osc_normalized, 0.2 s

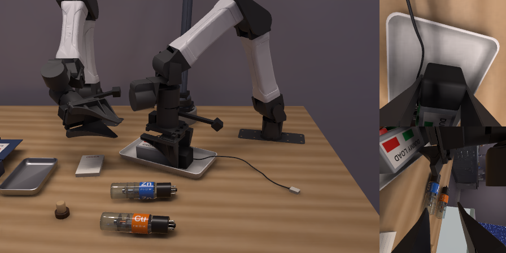R 334 -86 916, 46 82 -35, 9 35 93, 44. L 289 73 822, -1 -7 -100, 98 -20 0, 60. Camera 1096 294 1299, -88 -22 -42, -23 97 -1

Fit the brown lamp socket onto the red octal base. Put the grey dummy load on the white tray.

[0.000, 0.000, 0.000, 0.000, 0.000, 0.000, -0.19, 0.014, -0.015, 0.055, -0.009, -0.007, -0.004, -0.59]
